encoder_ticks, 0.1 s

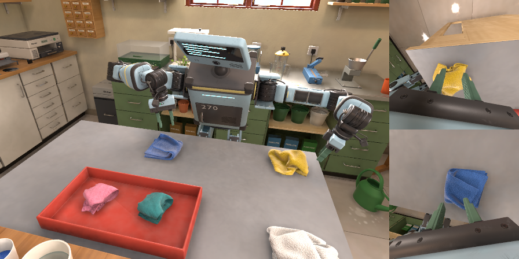R joints 150 53 -96 118 114 -86 45, 442 -197 951, 0 17 -98, 35 -92 -16, 44. L joints 134 81 -89 94 -69 102 -93, 445 475 893, -10 -30 -95, 94 -34 0, 39. Torso joints 286. Base. Camera 1348 124 1476, -85 -18 -50, -22 98 2
3760,2647,952,3388,3350,1067,2560,44,3568,2968,1041,3113,1260,3205,985,39,286,0,0,2048

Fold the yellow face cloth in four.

3760,2647,952,3388,3350,1067,2560,44,3563,3013,1049,3146,1279,3186,1071,39,286,0,0,2048
